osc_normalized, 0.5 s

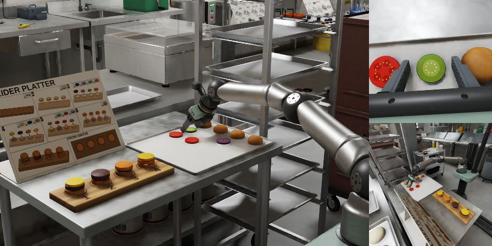R 882 -174 20, 63 0 -78, 0 -100 0, 66. Camera -555 1243 725, 68 -66 -32, -69 -72 0

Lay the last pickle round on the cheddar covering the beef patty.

[0.001, 0.002, 0.087, 0.000, 0.000, 0.000, 0.17]
